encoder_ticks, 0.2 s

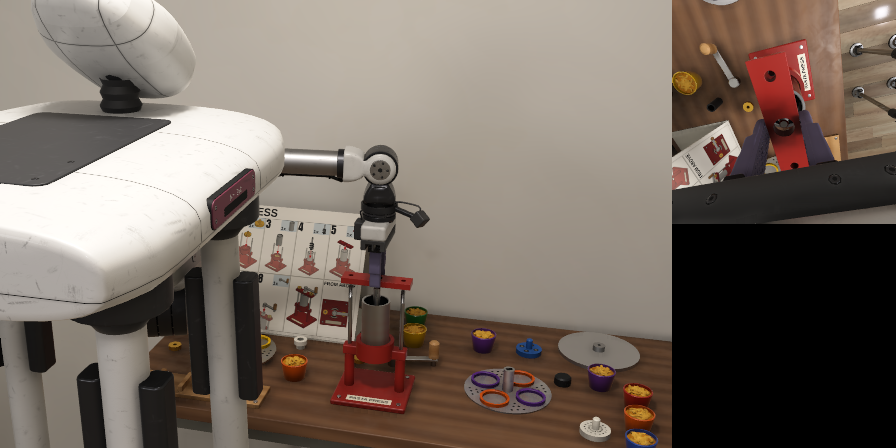R joints -22 108 87 102 72 89 10, 661 -258 255, 0 0 -100, -100 2 0, 33. Torso joints 682. Base. Camera -791 -505 874, 92 21 -33, 23 -97 1
1803,3277,3041,3211,2864,3058,2163,33,682,0,0,2048

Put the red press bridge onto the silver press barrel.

1800,3266,3054,3220,2878,3045,2160,0,682,0,0,2048
